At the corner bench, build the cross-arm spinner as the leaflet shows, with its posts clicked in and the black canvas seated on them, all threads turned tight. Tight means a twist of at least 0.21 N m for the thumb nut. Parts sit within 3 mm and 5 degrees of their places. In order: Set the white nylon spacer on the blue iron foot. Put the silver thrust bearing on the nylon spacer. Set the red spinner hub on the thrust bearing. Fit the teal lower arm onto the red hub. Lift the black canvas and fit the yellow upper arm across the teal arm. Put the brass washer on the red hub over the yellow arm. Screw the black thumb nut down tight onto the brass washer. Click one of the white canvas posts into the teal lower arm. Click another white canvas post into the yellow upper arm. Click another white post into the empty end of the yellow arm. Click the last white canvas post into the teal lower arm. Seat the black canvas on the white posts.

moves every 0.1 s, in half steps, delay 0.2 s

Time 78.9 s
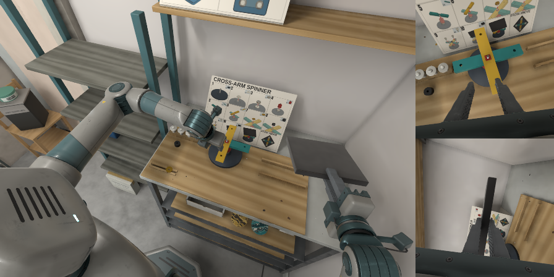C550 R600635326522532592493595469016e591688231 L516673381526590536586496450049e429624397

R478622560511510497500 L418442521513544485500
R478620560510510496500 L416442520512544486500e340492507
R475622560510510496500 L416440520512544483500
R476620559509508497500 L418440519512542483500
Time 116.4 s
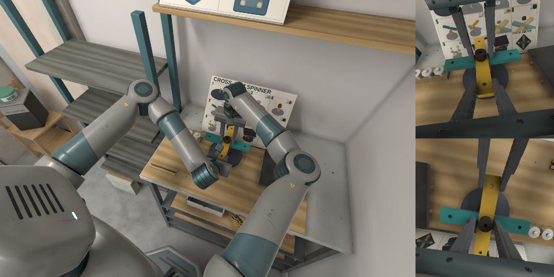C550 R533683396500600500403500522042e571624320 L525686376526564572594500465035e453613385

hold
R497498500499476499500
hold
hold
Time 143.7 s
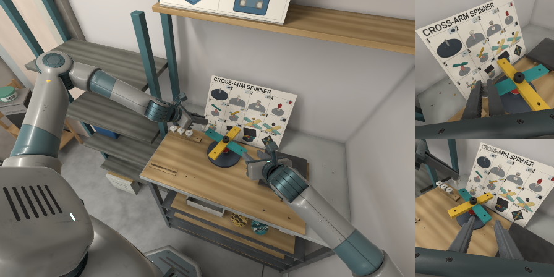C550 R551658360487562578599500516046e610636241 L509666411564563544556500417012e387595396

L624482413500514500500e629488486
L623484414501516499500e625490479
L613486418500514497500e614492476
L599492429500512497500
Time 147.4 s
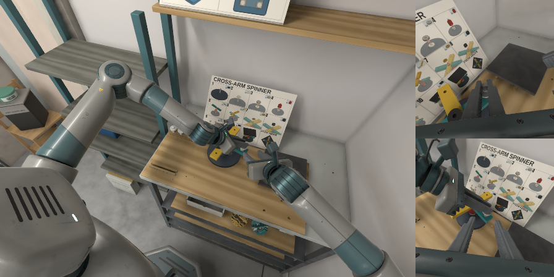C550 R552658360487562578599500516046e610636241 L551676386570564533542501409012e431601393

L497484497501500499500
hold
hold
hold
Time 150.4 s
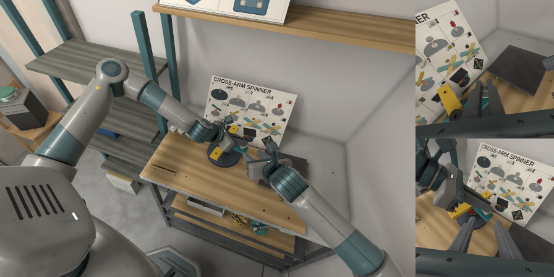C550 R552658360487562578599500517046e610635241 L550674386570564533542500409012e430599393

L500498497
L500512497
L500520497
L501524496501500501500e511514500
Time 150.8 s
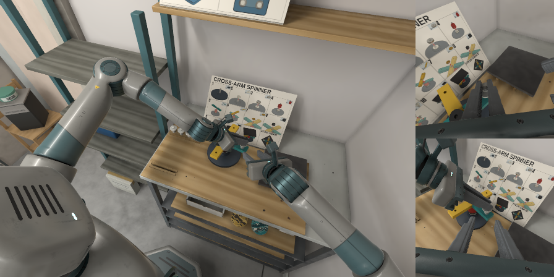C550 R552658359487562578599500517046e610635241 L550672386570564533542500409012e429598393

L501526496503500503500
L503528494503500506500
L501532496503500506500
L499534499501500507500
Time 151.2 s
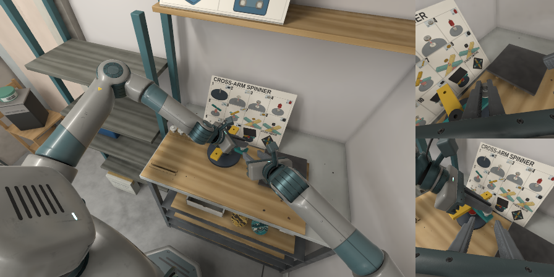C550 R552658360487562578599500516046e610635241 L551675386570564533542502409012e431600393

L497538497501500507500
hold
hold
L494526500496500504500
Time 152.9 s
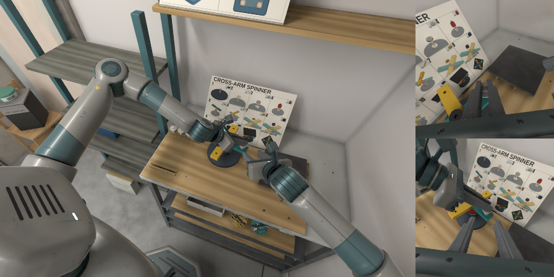C550 R552658360487562578599500517046e610636241 L550673387570564532542500409012e429599393

L499506499499500499516
hold
hold
hold
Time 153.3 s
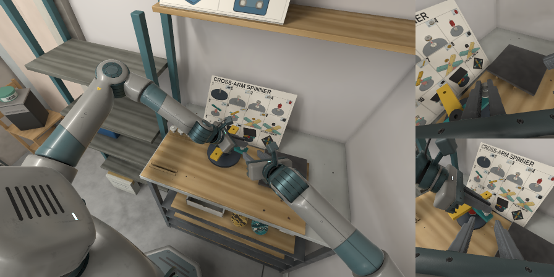C550 R552658360487562578599500516046e610636241 L551675386570563532542500409027e430601393

L497496500
L497482500
L494466500e494470494
L480446500501502499500e477454494
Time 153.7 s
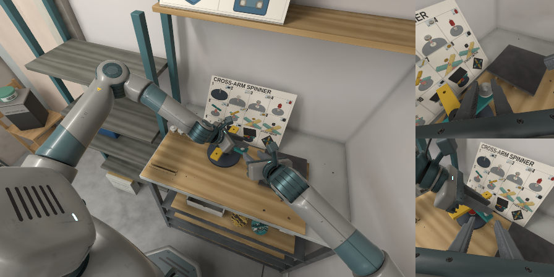C550 R552658359487562578599500516046e610636241 L551675386570563532542499409028e430601394

R494498500501500499486 L462434501501506499500
R486502508501498499500 L429434505500510500500
R471506522 L401440510500514500500e387454509
R450514543499494499500 L380448511500516500500e364458509
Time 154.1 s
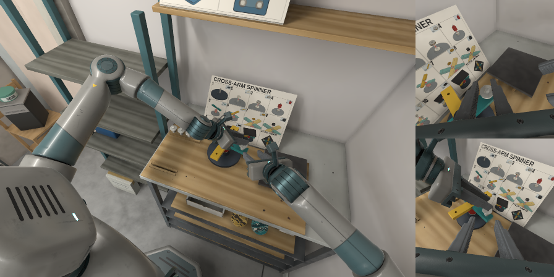C550 R552658360487561578599500517033e610636242 L548667386571563531540500409028e423593393

R427522562499492499500 L370452512500518500500e351458502
R411528578499490499500e478526624 L365452511500518500500e345458492
R401532585500490500500e468530634 L365452511500518500500e342456480
R397532589500488500500 L364450509500518500500e339454469
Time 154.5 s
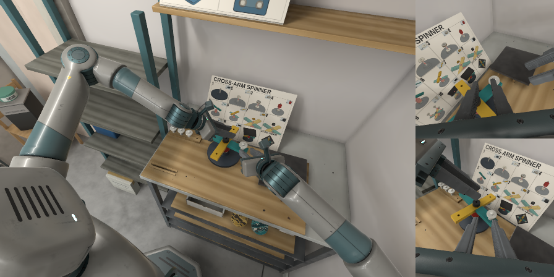C550 R544661367485562577598500520032e608639256 L529658388574563525533500405028e400586394

R395532587500488500500 L364450509500520500500e342456458
R394532589500488500500 L363450511499518499500e338476454
R394534589500488500500 L363450511499518499500e335510456
R395534590500488500500 L364450509499518499500e335544459
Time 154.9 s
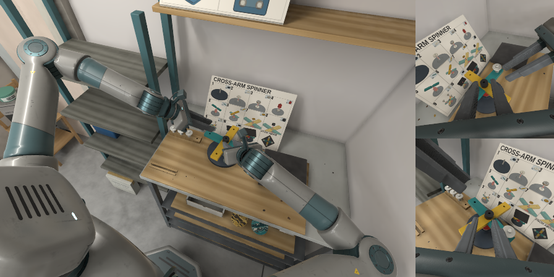C550 R530666379480562576597500525032e603642272 L511652390576562519524500403028e381581390

R395534590500488500500 L365450511500520500500e341562456
R397534589500488500500 L364452509500520500500
R398532587500488500500 L366450508500520500500
R400532586500488500500 L370450504500520500500
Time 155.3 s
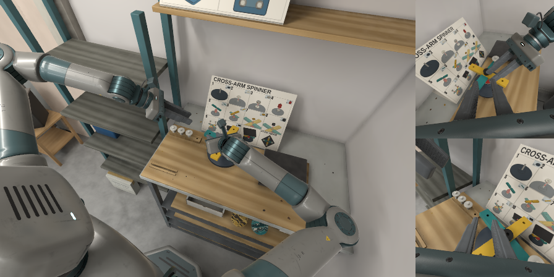C550 R513671394475563574595500532032e594647291 L489644392578562512515500401028e353585383

R403532583501490499500e419516589 L378454504500518500500
R417532572501490499500e428516572 L402464503500516500500
R435532557501492499500e441516554 L429474502499512501500
R461534535e461522529 L459484498499508501500
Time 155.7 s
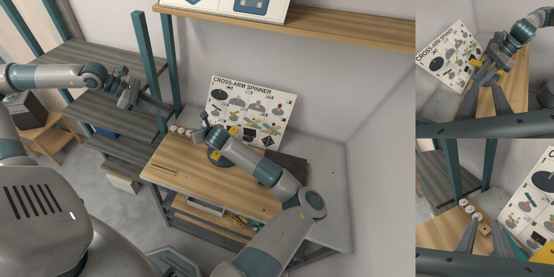C550 R495678410470563571592500539032e578651310 L466635394579561503504500400028e329600372

R483536517e480522511
R496526504501498501500e489520503
R499514499e494514500
Re497506500
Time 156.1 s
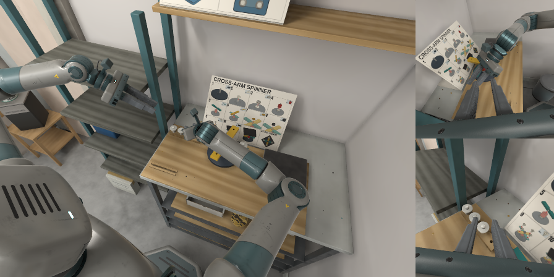C550 R488683416468563571591500541032e573653313 L459633394579561499499500400028e325603370

hold
hold
hold
hold
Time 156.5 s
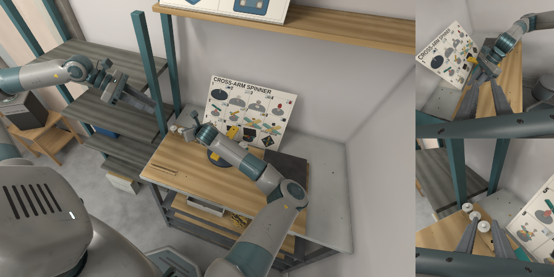C550 R488685416467563571591500542032e573655313 L459633394579561499499500400028e325603370

hold
R504498496 L504498496
L506498494
hold
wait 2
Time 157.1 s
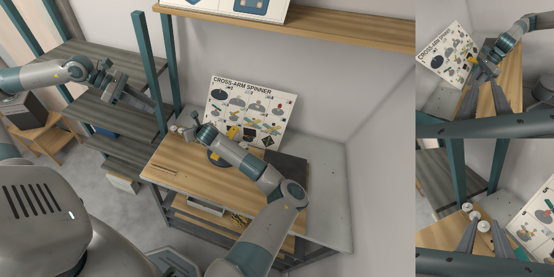C550 R488685416467563571591500542032e573655313 L459633394579561499499500400028e326602370

hold
R496504504
R493512513
R487524527
R484532535
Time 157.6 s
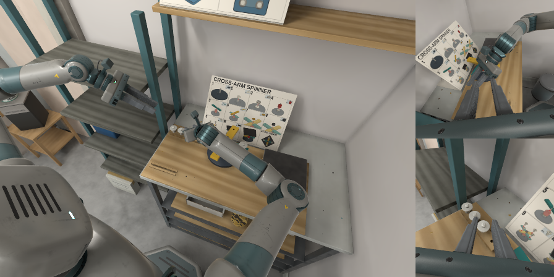C550 R488685417467563571591500542032e573655313 L459633394579562499499500400028e326602370

R487538532
R490540521
R496536510
R500530503
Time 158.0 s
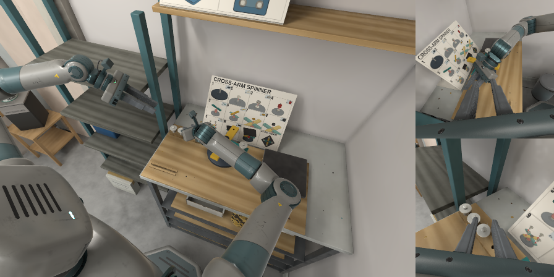C550 R486691422467563570591500542032e569658315 L459633394579562499499500400028e326602370

R501520499
R500510497
R500502497
hold
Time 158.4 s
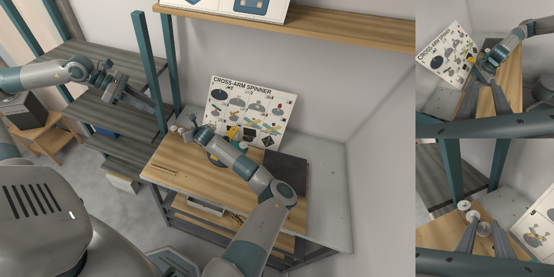C550 R485696423467563571591500542032e567661315 L459633394579562499499500400028e326602370

R500498497500500500468
hold
hold
hold
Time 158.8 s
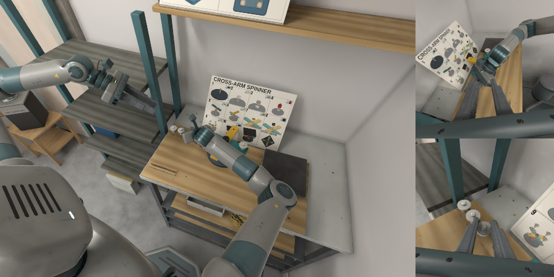C550 R485696423467563571591500542015e567661315 L459633394579562499499500400028e326602370

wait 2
R500494497
R500482497
R501464496
R506444492500502500500e508464509
R513430482500506500500e517460503
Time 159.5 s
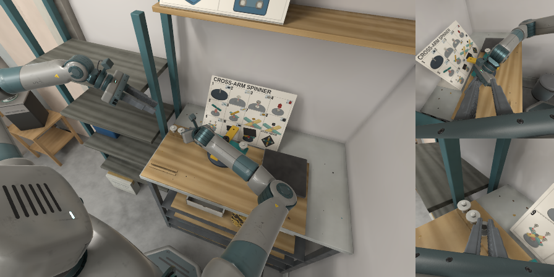C550 R485695423467563570591500542013e567661315 L459633394579562499499500400028e326602370

R532432458500514500500e530466488
R551440437500522500500e541480471
R569446413500530500500e549490458
R578446402500534500500e552492453
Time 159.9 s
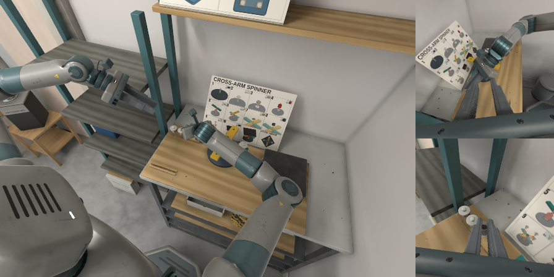C550 R489684418472563572593500536013e572655314 L459633394579561499499500400028e326602370

R584446394500536500500e555484450
R587446391500538500500
R587446391500538500500
R587446391500538500500
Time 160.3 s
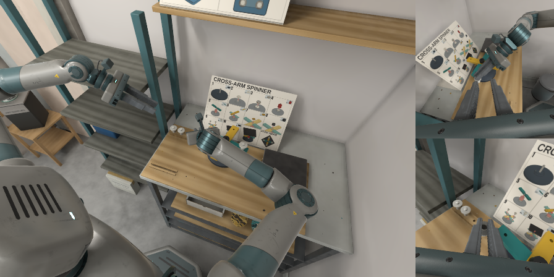C550 R500677405484563576598500521013e578654308 L459633394579561499499500400028e326602370

R581448397499536499500
R574456406499532499500e536468465
R556474429499526499500
R539494451499518499500
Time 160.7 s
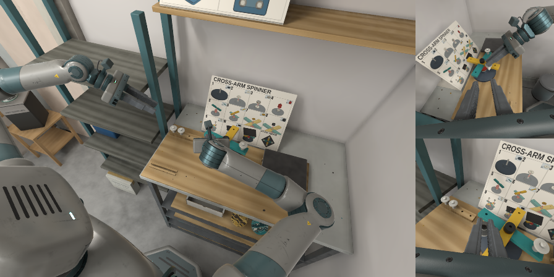C550 R513669388499562578600500501013e586651300 L459633394579561499499500400028e326603370

R523514472
R512526486
R504524493
hold
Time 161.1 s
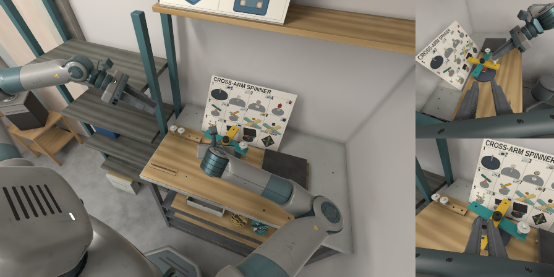C550 R519668381507563577600499491013e589648297 L459633394579561499499500400028e326603370

hold
hold
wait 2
R503500497501500501500
R504500496
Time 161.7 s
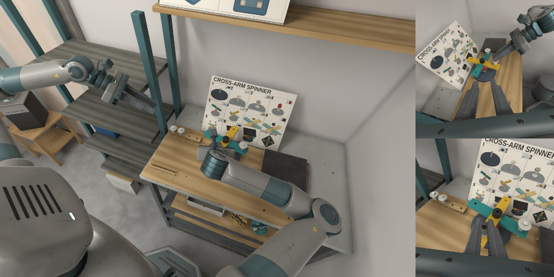C550 R520671380507563577600499491013e589651296 L459633394579562499499500400028e326603370

R506502494
R504504496
R501510496
R501516496
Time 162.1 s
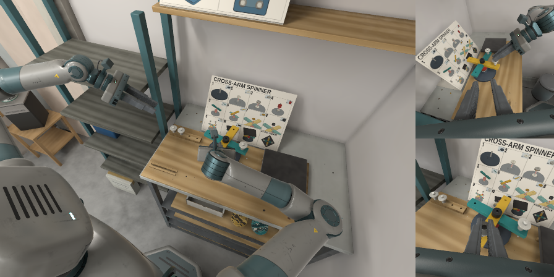C550 R520671380507563578600500491013e590651295 L459633394579562499499500400028e326603370

R507520493
R511520489501500499500
R510524487504500499500
R506526486507500496500
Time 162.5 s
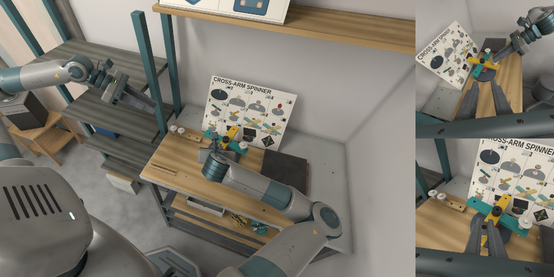C550 R521674380507563578600500491013e590653294 L459633394579562499499500400028e326603370

R500526489509500497500
R499528490507500496500
hold
hold
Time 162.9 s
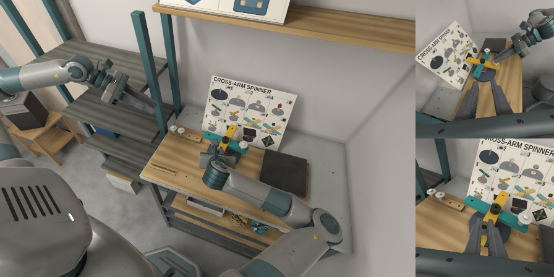C550 R521676378508558581600498491013e591657291 L459633394579561499499500400028e326603370

R503518497491500503500
R504508499487500504500
R506498503484502507500
R507488504484502507500e501466516
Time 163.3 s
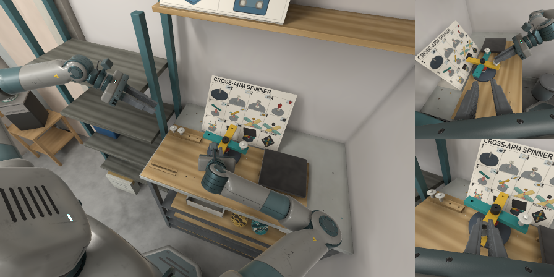C550 R521676378509556582600498491013e591659289 L459633394579561499499500400028e326602370

R506480503
R504476501
hold
R499484496
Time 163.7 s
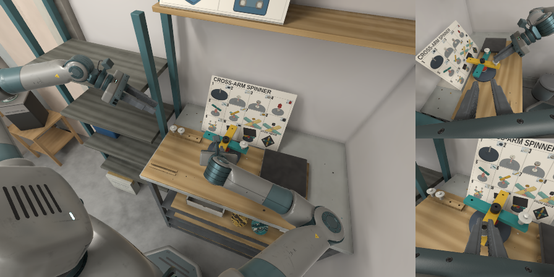C550 R522675379507563577600501491013e591654292 L459633394579562499499500400028e326602370

hold
hold
hold
R499500493
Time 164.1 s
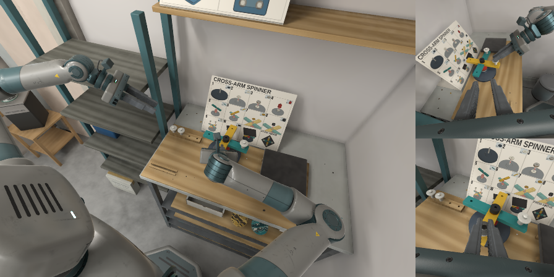C550 R522674380507563577600500490013e591653292 L459633394579562499499500400028e325602370

R499506493
hold
R500504494500500500516
hold
hold
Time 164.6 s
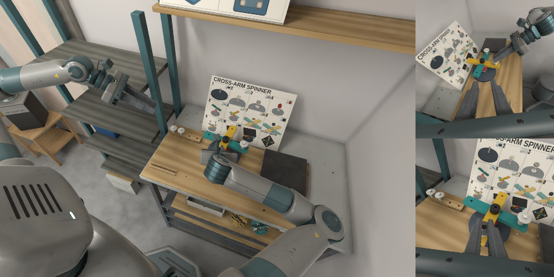C550 R522675379507562578600500490013e591654292 L459633394579562499499500400028e325602370

R500498497
R500496497
R500484497
R499472499500498500504
R489464508500494500500
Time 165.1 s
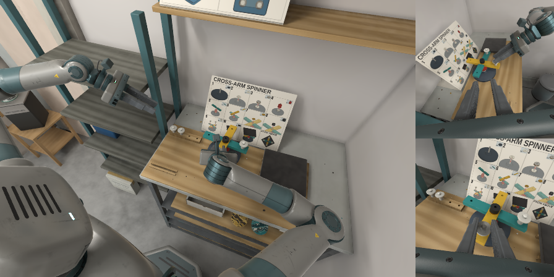C550 R522675379507563578600500490029e591654292 L459633394579562499499500400028e326602370

R474466522500490500500
R451484544500484500500e481488538
R433506563501478499500e471502545
R417524578503472500500e462514547
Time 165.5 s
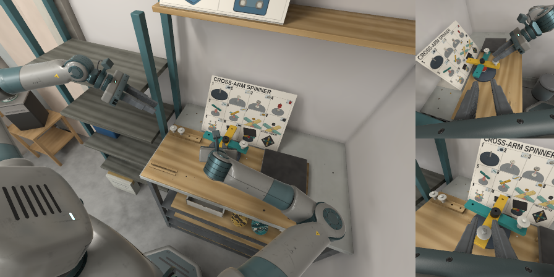C550 R521670380506563578600500493033e591651294 L459633394579562499499500400028e326602370

R407534585503468500500
R402538589504466501500
R400538589504464501500
R398538590504464501500e443522553
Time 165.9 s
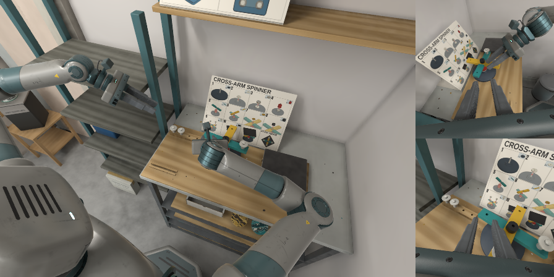C550 R509673392495562578600500506033e585652302 L459633394579562499499500400028e326602370

R400536589504464501500e441514554
R402536586504466501500e440512553
R410534579504468501500e443506550
R428526564503474500500e450508540
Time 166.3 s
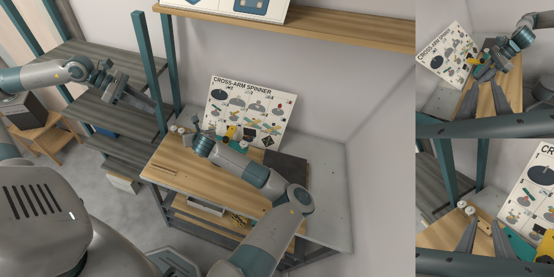C550 R490680409478561576596500528033e573655313 L459633394579562499499500400028e326602370

R448518544503482500500e464502529
R471510525501490501500e476504518
hold
hold
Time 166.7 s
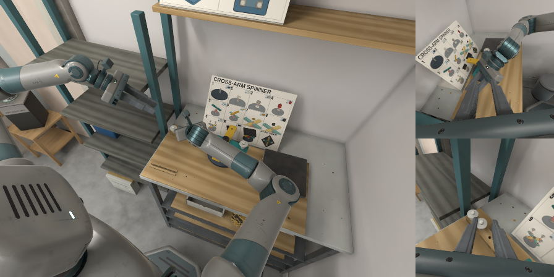C550 R480684418469561573592500540033e567656318 L459633394579562499499500400028e326602370

hold
hold
R496504504
R493512513
R487524527
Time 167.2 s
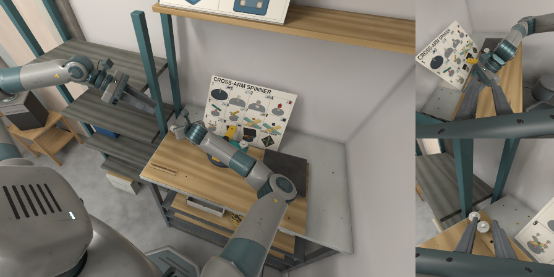C550 R478685420467560573591500541033e566656318 L459633394579562499499500400028e326602370

R484534535
R485540531
R490542521
R496536510
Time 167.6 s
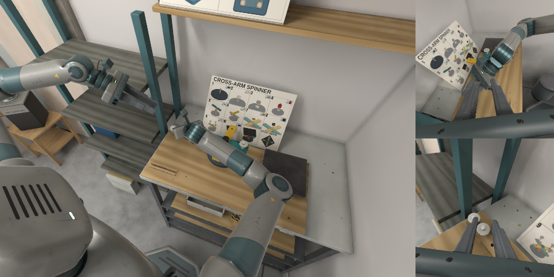C550 R476688424467560572591500542033e563658320 L459633394579562499499500400028e326602370

R499530501
R501520499
hold
R501502499
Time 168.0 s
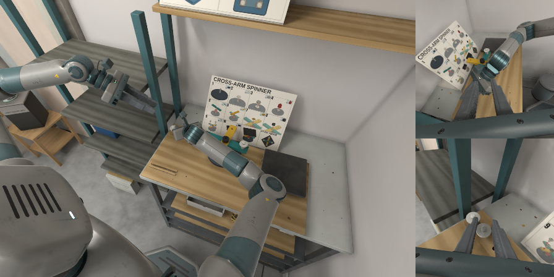C550 R475695427467560572591500542033e560662321 L459633394579562499499500400028e326602370

hold
R500498497501498499468
hold
hold
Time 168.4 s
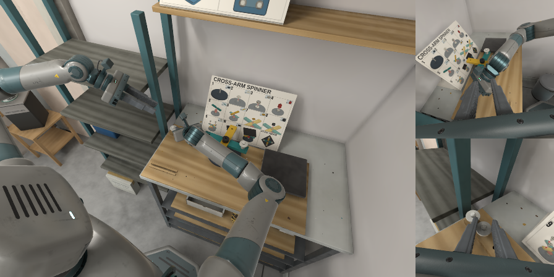C550 R475696427467560573591500541033e560663320 L459633394579562499499500400028e326602370

hold
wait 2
R500494497
R500482497
R503464497e504476507
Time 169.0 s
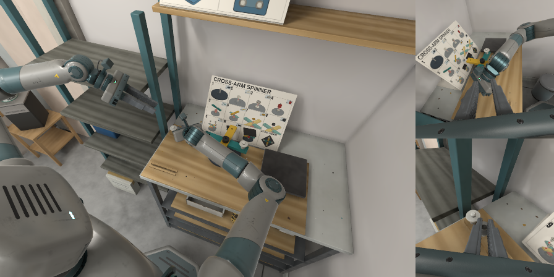C550 R475696427467560573591499542013e560663320 L459633394579562499499500400028e326602370

R510444496e511460509
R521432493
R548436489
R578444486
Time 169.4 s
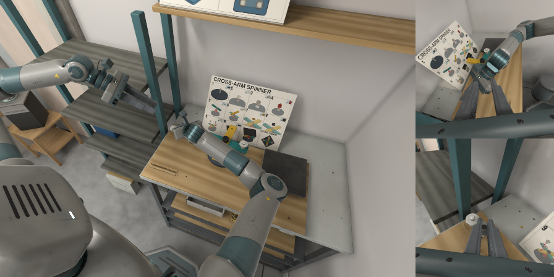C550 R475691427467560573591499542013e561660321 L459633394579562499499500400028e326602370

R605454482
R625454479e580460445
R632454478e582458438
R635454478e579456435
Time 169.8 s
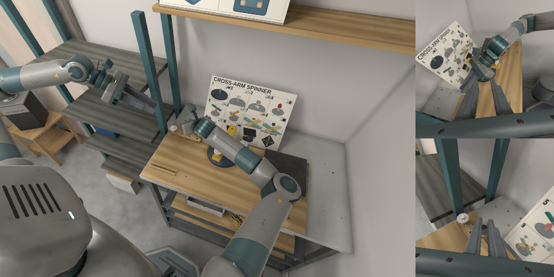C550 R488682425467560573591499542013e568653318 L459633394579561499499500400028e326602370

R635454478e572456436
R636454477
R636452477
R636454477
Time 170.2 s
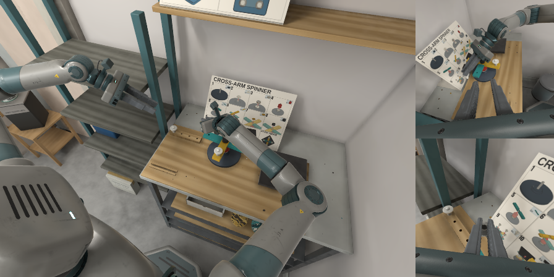C550 R509675422467560573591499542013e582647307 L459633394579561499499500400028e326602370

R628456479
R615462481
R585478484
R558496488
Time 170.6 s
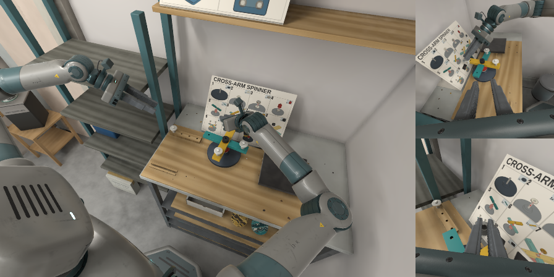C550 R530668419466560573591500542013e591641297 L459633394579562499499500400028e325603370

R531516492
R514526497500502500500
R506522497
hold
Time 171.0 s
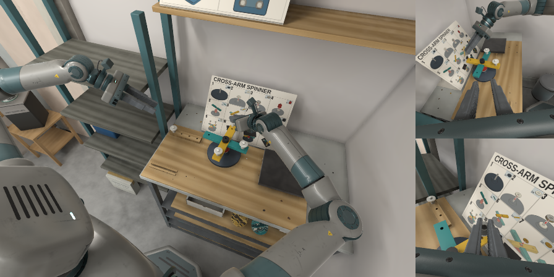C550 R540669418466560573591500542013e595641291 L459633394579562499499500400028e325603370

R500504497
hold
hold
R500498497
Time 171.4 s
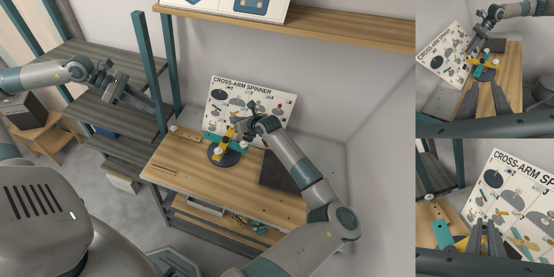C550 R540671418467560573591500542013e595642291 L459633394579562499499500400028e325603370

R500500497
R497502497
R496508496
R496512496
R494516500
R490518504499498501500
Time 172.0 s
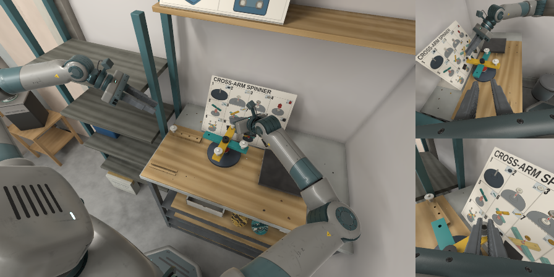C550 R540671418467560573591500542013e595642291 L459633394579562499499500400028e325603370

R487524504497498503500
R490532504493498504500e488508517
R494540503489500505500e488506517
R499540504487500504500
